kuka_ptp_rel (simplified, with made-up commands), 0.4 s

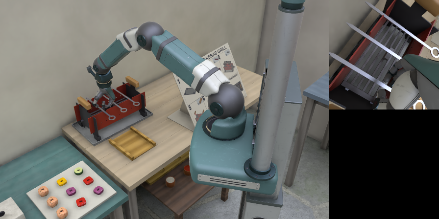R joints 27 60 72 46 108, 641 -264 120, 46 41 -79, -54 -58 -61, 9, tips 17 30 106, 18 65 108, 6 43 74. Torso joints 718. Base. Camera 31 911 1042, 20 -79 -59, -97 -23 -2

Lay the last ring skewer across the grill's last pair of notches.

PTP_REL {A1 0.36, A2 -2.57, A3 1.14, A4 1.43, A5 -0.36}
GRIP(9.7)
